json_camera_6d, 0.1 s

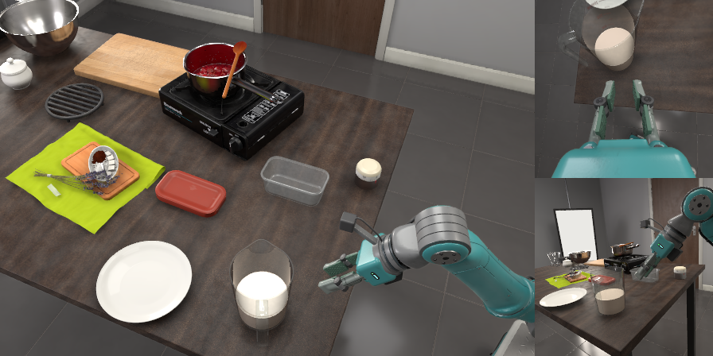R 118 184 880, -65 41 64, 31 -63 71, 29. Camera 1704, 0 -68 -73
{"arm": {"position": [0.118, 0.184, 0.880], "rotation": [-0.698, -0.659, -0.280, 0.307, -0.629, 0.714], "gripper": 0.029}}

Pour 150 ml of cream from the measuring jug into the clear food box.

{"arm": {"position": [0.093, 0.214, 0.851], "rotation": [-0.711, -0.586, -0.388, 0.179, -0.685, 0.706], "gripper": 0.029}}
